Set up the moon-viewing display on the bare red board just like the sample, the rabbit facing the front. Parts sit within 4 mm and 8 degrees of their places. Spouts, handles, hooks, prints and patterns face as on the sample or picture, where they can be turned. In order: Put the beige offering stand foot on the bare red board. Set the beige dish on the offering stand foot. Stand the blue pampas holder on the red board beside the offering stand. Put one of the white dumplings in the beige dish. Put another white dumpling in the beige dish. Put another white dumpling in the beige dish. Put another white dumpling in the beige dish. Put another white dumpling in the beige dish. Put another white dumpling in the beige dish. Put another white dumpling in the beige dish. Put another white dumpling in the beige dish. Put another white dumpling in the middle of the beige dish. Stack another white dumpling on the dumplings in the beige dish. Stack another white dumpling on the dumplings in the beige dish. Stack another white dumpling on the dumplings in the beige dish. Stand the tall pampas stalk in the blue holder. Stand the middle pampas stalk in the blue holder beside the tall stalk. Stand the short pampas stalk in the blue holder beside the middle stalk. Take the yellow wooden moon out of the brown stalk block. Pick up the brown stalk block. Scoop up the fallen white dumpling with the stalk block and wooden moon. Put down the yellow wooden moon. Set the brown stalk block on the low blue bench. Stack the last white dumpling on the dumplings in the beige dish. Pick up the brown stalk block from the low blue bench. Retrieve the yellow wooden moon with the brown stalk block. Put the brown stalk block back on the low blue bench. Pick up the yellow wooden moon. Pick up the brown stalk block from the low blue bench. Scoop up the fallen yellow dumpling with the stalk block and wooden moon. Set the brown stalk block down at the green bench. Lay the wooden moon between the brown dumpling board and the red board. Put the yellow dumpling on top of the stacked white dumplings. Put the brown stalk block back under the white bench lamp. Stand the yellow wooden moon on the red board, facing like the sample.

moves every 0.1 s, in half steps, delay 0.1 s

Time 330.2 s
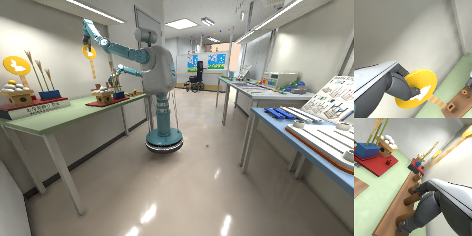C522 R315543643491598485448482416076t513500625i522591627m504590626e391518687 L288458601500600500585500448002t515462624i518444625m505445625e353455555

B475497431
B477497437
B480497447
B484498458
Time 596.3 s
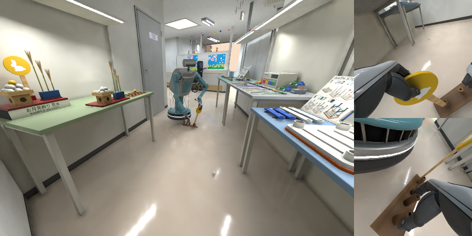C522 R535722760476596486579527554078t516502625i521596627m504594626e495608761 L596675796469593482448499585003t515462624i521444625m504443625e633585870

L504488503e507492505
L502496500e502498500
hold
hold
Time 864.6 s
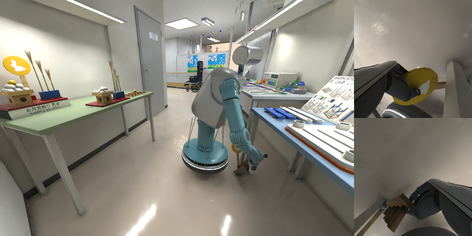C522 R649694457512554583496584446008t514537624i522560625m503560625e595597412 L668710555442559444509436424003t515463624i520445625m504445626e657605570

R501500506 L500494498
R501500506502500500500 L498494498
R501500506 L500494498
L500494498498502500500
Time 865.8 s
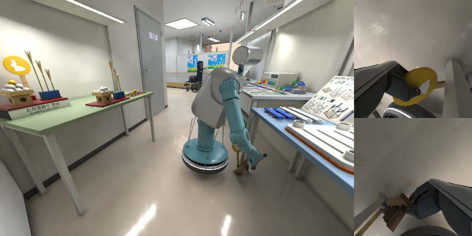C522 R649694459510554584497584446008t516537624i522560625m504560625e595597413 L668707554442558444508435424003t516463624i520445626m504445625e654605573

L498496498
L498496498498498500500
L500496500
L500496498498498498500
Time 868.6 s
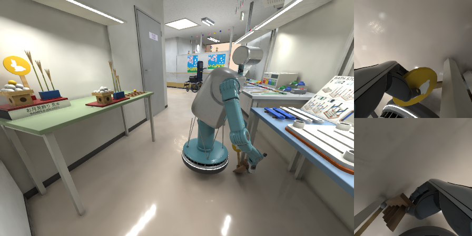C522 R649694459509554584498584446008t516537624i522560625m504559625e595597413 L668704553444558441509433426003t515463624i520445626m504445625e649605576

R500498508 L502494502
R500498508 L500496502498502500500
R500500508 L500496502
R501500506 L500494502498502500500
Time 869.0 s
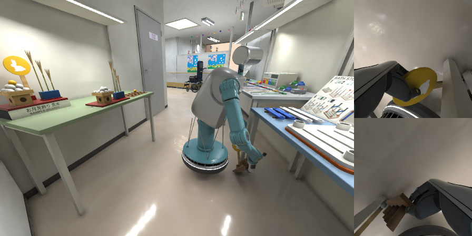C522 R649694461509554583498584446008t516537624i522560625m504559625e595597413 L669703553444558441507432427003t515463624i520445626m504445625e648604578

R501498506502500500500 L502494502
R501498506 L502494502496500499500
R500498508 L502494500
R501498506502498500500 L502494502498502498500
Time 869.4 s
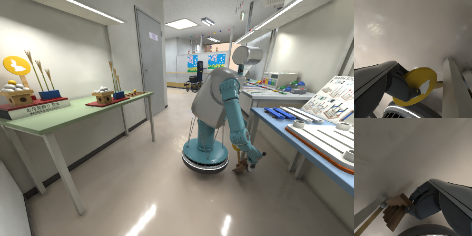C522 R649694462509554584498584446008t516537624i522560625m504560625e596597414 L669702554444558441506431428003t515463624i520445626m504445625e648604579

R499498506
L500498502
Rt504529486 L500498500t498477490i500516493m501506497
hold
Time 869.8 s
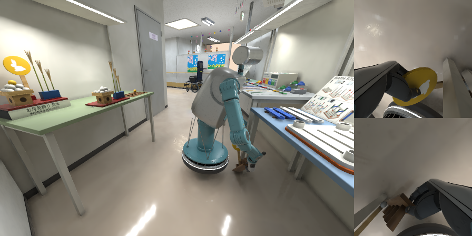C522 R649694463508554584498584446008t516537624i522560625m504560625e596598414 L669701554444558441505431428003t515463624i520445626m504445625e647604580

hold
R502500502 L500498500i498513494m500507497
R501500504 L500496500498500502500
R502498509 L502492502
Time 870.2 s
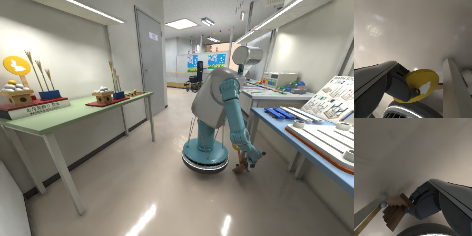C522 R649694463508554584498584446008t516537624i522560625m504559625e596598414 L669701554444558441505431428003t514464624i523446625m504444626e647604580

R502500511 L502490502
R502500511 L500490502500498502500
R500500510 L500490502
R500500510502500500500 L500490500498498502500
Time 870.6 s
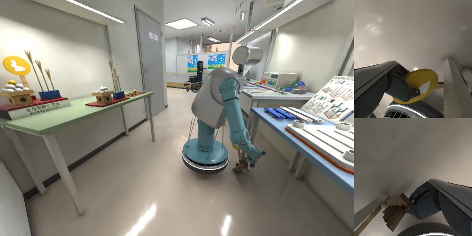C522 R650694465508554584498584446008t516537624i522560625m504559625e597598415 L669699554444557440506430428003t514463624i522446625m503444626e646604581

R502500511 L500490500t501477490i498514494
R502500509 L500490502
R502500509 L500488502498500502500
R502500511504500501500 L500488502
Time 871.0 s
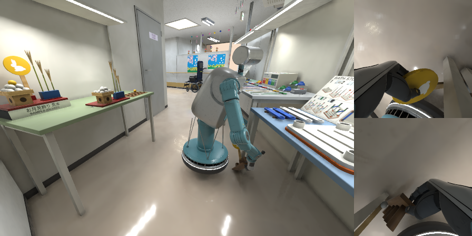C522 R650694467508554584498584446008t516537624i522560625m504559625e597599417 L669697554444556439507430429003t514463624i520445625m503444626e645603583

R502500511 L500490502
R502500511502500498500 L500490502500498502500
R502500511 L500490502t501477491i500516494
R502500511 L500490500498498502500
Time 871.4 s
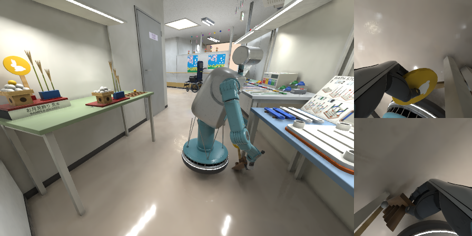C522 R650694469508553584498585447008t516537624i522560625m504559625e598599418 L669695555443555439508430429003t514463624i520445625m503445625e644603584

R502500511502500500500 L500490502
R500500510 L502488502498500502500
R502500509 L502488502
R502500509 L500490502500500502500
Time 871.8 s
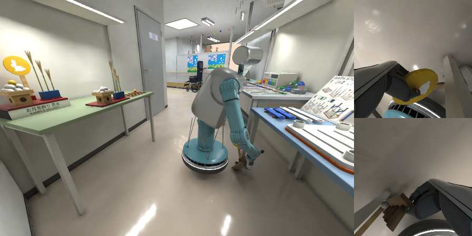C522 R651695471508553585498585447008t516537624i522560625m504559625e598600419 L669692555443554438509429430003t514464624i521446626m503445625e644602585

R502498511 L500490502500498502500
R502500511 L500490500498498502500
R502500511504500501500 L500490500
R500500508 L500490502498500502500
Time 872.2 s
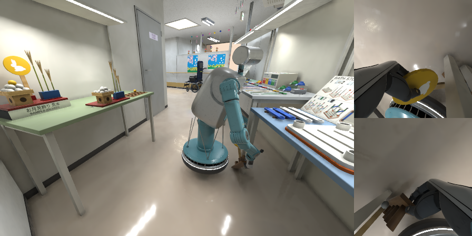C522 R651695473509553585498585447008t516537624i522560625m504559625e599600420 L669690555443553437510429431003t514464624i521446626m503445625e643602586

R502500509 L500490502
R502500509 L500492500
R501498506 L500494500500498502500
R499498504
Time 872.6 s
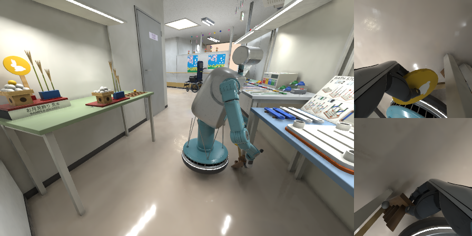C522 R651695475508552585498586448008t516537624i522560625m504559625e600600422 L669688556443552437511428431003t514464624i521446626m503445625e642601587

hold
Lt502476490i499515493
hold
hold
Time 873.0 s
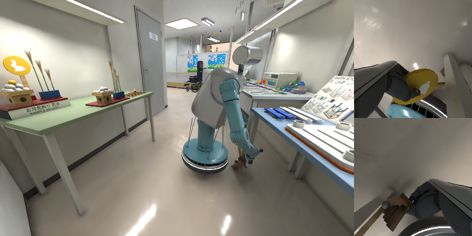C522 R651695476508552585498585448008t516537624i522560625m504559625e599601422 L669688556443552436512428431003t514464624i520446626m503445625e643601588

R500500502 L500496500
R501500504502500498500 L500494502
R500500508 L500492502
R500500510 L500490502
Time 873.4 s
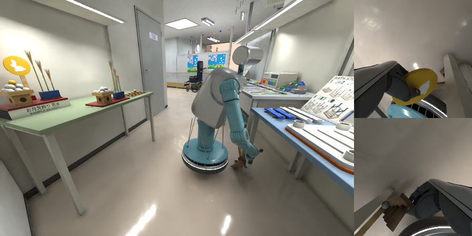C522 R651695476509552585498586448008t516537624i522560625m504559625e600601422 L669687556443552436512428431003t514464624i519446625m503445625e642601588

R500500510 L502490502
R502500511 L502490502498500502500
R502500513 L502488502
R502498513 L500488502
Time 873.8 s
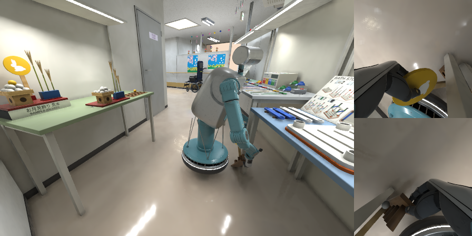C522 R652695478509551585499586448008t516537624i522560625m504559625e600601423 L669685556443551436512428432003t514464624i519445625m503445625e642601589

R500498512 L500490502
R500500512502498498500 L502490502
R500500512 L502488502
R502500511 L500488502498498502500
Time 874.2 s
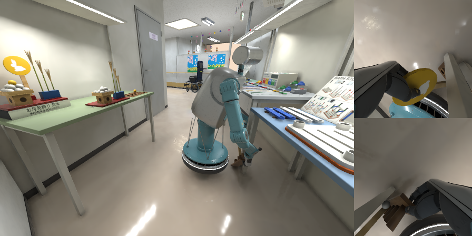C522 R652695481508551585499586449008t516537624i522560625m504559625e600602425 L669683557443551436512428432003t514464624i519445625m503445625e641600590

R502500513 L500490502
R502500513 L500490502
R502500513504500501500 L502488502
R500500510 L502488502
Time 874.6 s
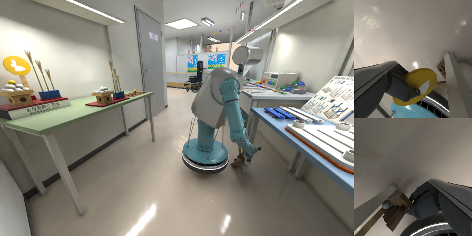C522 R652696483508551586499586449008t516537624i522560625m504559625e601602426 L669681557443550435513428432003t514464624i519445625m503445625e640600591

R500500510 L502490502
R502500511 L500490502498500502500
R502500513 L500488502
R502498513 L500488502
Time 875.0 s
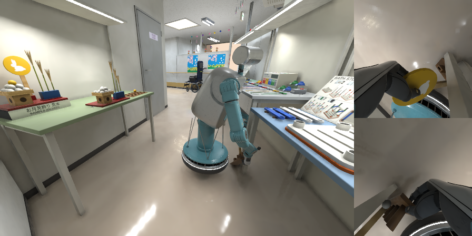C522 R652696485508550586499586450008t516537624i522560625m504559625e602602428 L669678558443550435514427433003t514464624i519445625m503445625e640599592

R500498510 L500492502
R501500506 L502494502
R500500502502500498500 L502496500
hold
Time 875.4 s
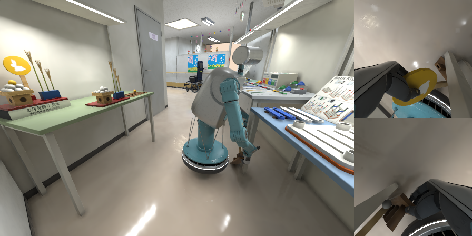C522 R653696488508550586499586450008t516537624i522560625m504559625e602603429 L669677558443549434514427433003t514464624i519445625m503445625e639599593

hold
hold
R502498502 L500498500
R501498504 L500496500
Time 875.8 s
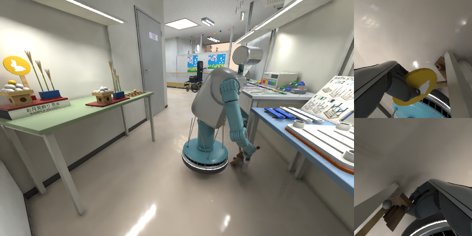C522 R653696488509550586500587450008t516537624i522560625m504559625e602603429 L670676558443549434514427433003t514464624i519445625m503445625e639599593

R501500506 L500494500498500500500
R500500508 L500492500
R502500511 L500490500498500498500
R502500509 L500490500
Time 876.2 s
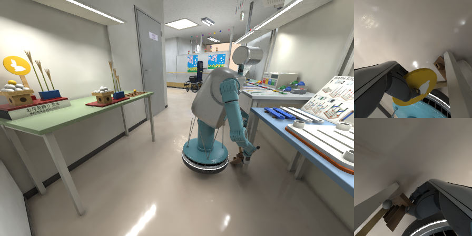C522 R653696489509550586500587450008t516537624i522560625m504559625e602603430 L670675558443549434514427434003t514464624i519445625m503445625e639598594

R500500508 L500490500
R500500508 L500490500498502500500
R502500511 L500490500e500494510
R502500511 L500490500498500500500
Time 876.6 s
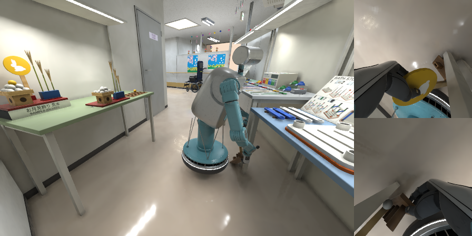C522 R653696491509550586500587450008t516537624i522560625m504559625e603603432 L670673558443549434512426434003t514464624i519445625m503445625e638598595

R500500508 L500490500
R500500508502500498500 L500490500498500498500
R500500508 L500492500
R502498509 L500492500
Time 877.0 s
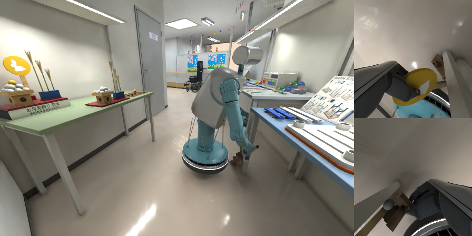C522 R654697492509550586500587450008t516537624i522560625m504559625e603603433 L670671558444549434512425434003t514464624i519445625m503445625e638597597

R502500509502500500500 L502490498498502500500
R500500508 L502490498t502476490m501505498
R500500508 L500490500
R500500508 L500490500498500498500
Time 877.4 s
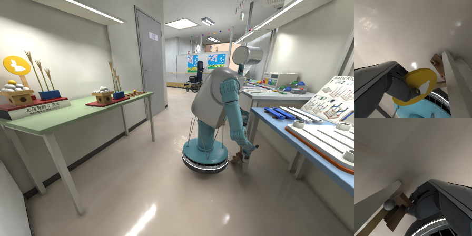C522 R654697494509549587500587451008t516537624i522560625m504559625e604604435 L670669558443549434511425435003t514464624i519445625m504445625e637596597

R500500508 L500492500
R501498506502502500500 L500496500498500500500
L500498500
hold
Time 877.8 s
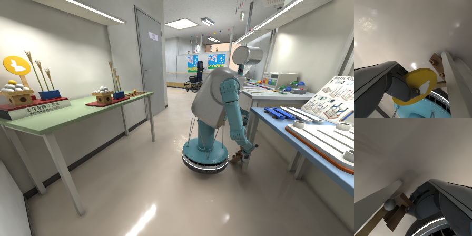C522 R654697496509549587500587451008t516537624i522560625m504559625e604604436 L670668558444549434510424435003t514464624i519445625m504445626e636596598

hold
R500500500
hold
R502500502 L502498500
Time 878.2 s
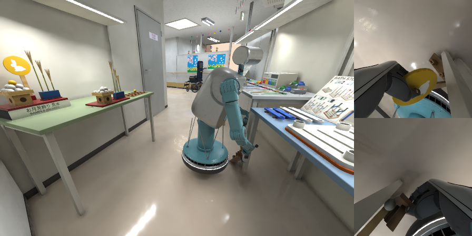C522 R654697496510549587499587451008t516537624i522560625m504559625e604604436 L670668558444549434510424435003t514464624i519445625m504445626e637596598

R504498503 L502498502
R504498501 L504500503
R504498501502500498500 L502500502
hold
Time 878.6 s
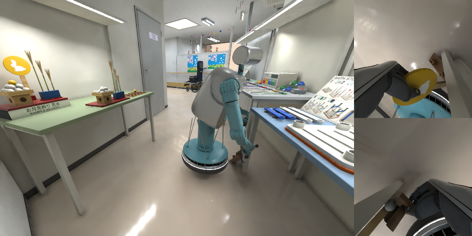C522 R655697496510549587499587451008t516537624i522560625m504559625e605604436 L670668558444549434510424435003t514464624i519445625m504445626e637596598

R504500503 L502498502
R504500503
R504498501 L504500503
R504498501
